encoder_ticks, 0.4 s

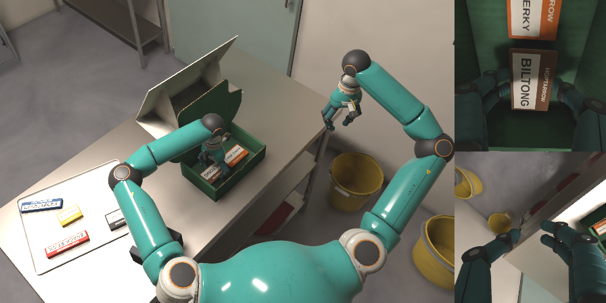R joints 147 83 -83 90 115 -115 -45, 479 -302 256, 1 -4 -100, 3 100 -3, 28, tips 0 -23 146, 12 22 147, -12 22 147. L joints 118 52 -72 95 97 -94 106, 526 82 35, 0 0 -100, -80 -60 0, 54, tips 0 38 145, 12 -33 147, -12 -34 147. Torso joints 361. Base. Camera -256 177 1158, 60 -11 -79, -18 -98 0
3717,2989,1108,3070,3358,743,1532,28,0,-23,146,12,22,147,-12,22,147,3386,2644,1231,3124,3157,979,3252,54,0,38,145,12,-33,147,-12,-34,147,361,0,0,2048

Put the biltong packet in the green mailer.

3716,2989,1108,3069,3358,743,1532,28,0,-23,146,12,22,147,-12,23,147,3383,2645,1232,3127,3153,984,3252,39,0,21,143,12,-20,145,-12,-20,145,361,0,0,2048
